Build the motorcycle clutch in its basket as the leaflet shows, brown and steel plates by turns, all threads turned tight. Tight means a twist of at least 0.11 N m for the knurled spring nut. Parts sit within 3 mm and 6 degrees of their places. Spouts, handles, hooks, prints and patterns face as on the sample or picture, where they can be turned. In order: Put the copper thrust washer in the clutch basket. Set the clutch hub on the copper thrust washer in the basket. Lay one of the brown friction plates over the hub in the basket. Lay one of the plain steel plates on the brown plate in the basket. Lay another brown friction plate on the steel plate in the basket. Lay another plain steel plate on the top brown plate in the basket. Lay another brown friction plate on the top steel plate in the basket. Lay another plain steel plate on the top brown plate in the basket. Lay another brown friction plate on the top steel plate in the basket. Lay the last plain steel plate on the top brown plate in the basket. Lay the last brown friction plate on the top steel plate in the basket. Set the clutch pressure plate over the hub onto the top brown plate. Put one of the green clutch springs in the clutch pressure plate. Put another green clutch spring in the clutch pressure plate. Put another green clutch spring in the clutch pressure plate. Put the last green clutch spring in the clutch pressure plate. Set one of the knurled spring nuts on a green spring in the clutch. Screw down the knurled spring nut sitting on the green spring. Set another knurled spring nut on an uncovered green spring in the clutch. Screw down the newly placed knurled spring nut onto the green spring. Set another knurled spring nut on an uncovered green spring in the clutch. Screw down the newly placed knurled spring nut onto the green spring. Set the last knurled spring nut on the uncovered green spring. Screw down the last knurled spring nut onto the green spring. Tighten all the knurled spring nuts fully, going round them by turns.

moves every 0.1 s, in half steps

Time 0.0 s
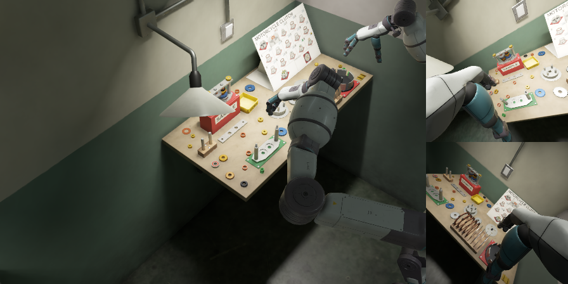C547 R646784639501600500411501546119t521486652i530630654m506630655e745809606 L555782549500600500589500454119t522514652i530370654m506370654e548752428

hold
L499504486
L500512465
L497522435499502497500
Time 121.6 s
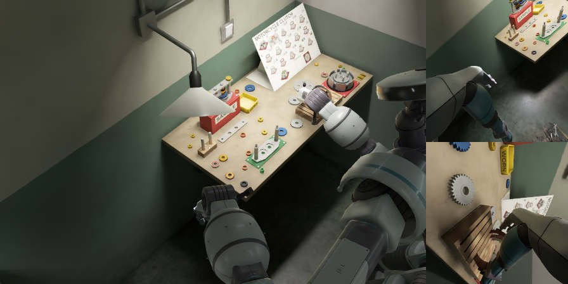C547 R601835632562555556427513567086t521486652i521629653m509554593e669847527 L485795433515597480558475423119t522514652i530370654m506370654e526712316

Rt500507502i500495502
hold
Rt500503501
Rt500504501i500498501m500500499
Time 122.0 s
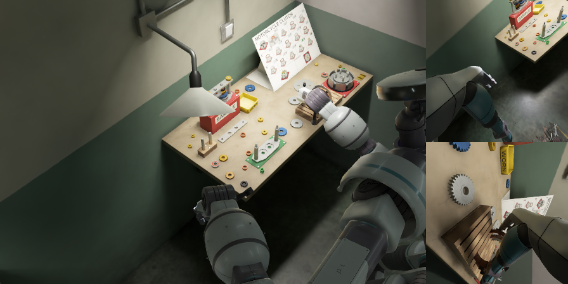C547 R601835632562555556427513567079t521490653i521625654m509554593e669847527 L485795433515597480558475423119t522514652i530370654m506370654e526712316

Ri500497501m500500496
Rt500505501
Rt500505501i500495501m500500496
Rm500500496
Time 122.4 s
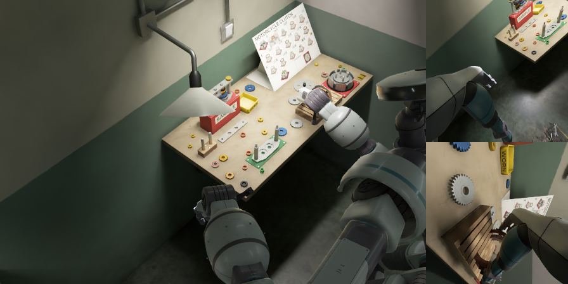C547 R601835632562555557427513567078t521492653i521625654m509555589e669847527 L485795433515597480558475423119t522514652i530370654m506370654e526712316

hold
hold
R500482500
R500464500
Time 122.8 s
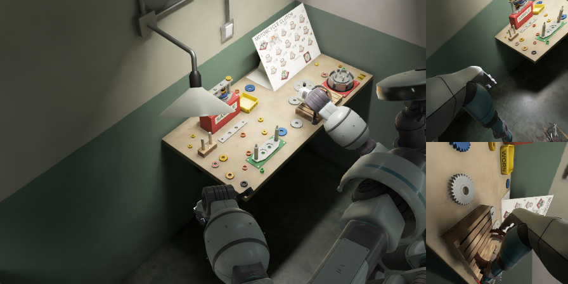C547 R601834632562555556427513567077t521492653i521624654m509555586e669847527 L485795433515597480558475423119t522514652i530370654m506370654e526712316

R500450500
R500442500498500501500
R499422502490506512500
R504406507483512524500
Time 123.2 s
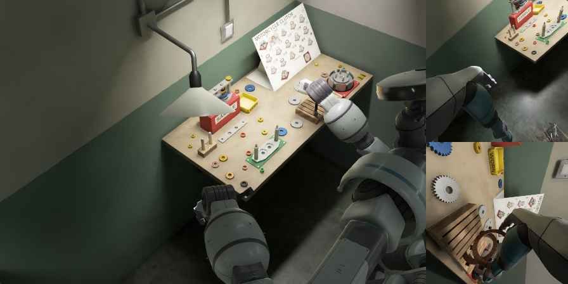C547 R601821632560559554427513568077t521492653i521624654m509555586e663845532 L485795433515597480558475423119t522514652i530370654m506370654e526712316

R514410518476514535500m500500499e425470554
R525426530470516539500e451462571
R543446545469518543500e461462566
R556464559469518543500
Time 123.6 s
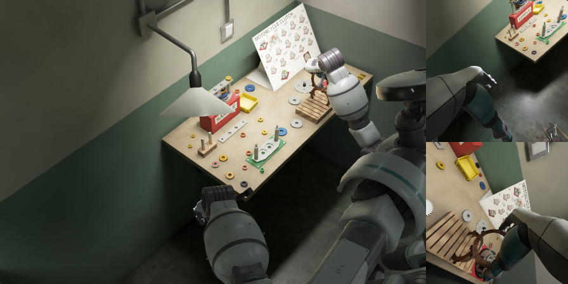C547 R606806637545583534433507574077t521492653i521624654m509555585e651838545 L485795433515597480558475423119t522514652i530370654m506370654e526712316

R564482568469518543500
R567488573469518543500
R570494576469520543500
R572498576472520542500
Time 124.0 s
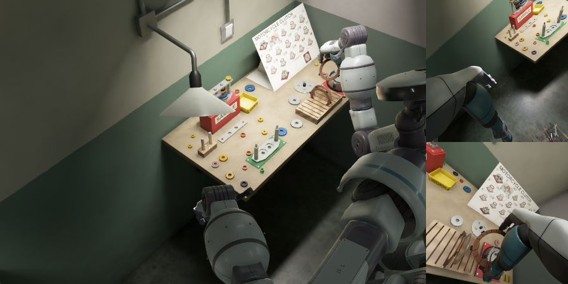C547 R619804651518598507442505581077t521492653i521624654m509555585e642830555 L485795433515597480558475423119t522514652i530370654m506370654e526712316

R575508575472518542500
R575518575472518542500e489454553
R571534574472518542500e495458548
R566556568472518540500e507466541
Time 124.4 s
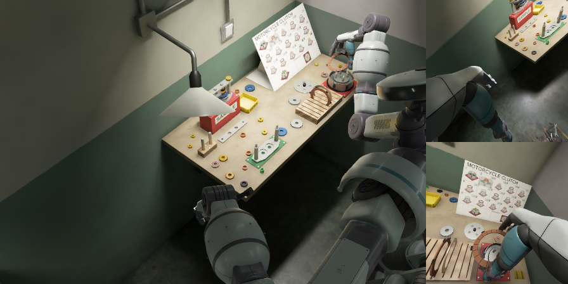C547 R633808667485597484451507587077t521492653i521624654m509555585e640820567 L485795433515597480558475423119t522514652i530370654m506370654e526712316

R555582555478516533500e514484523
R542598541484512527500
R526584526489508518500
R517558515493506509500
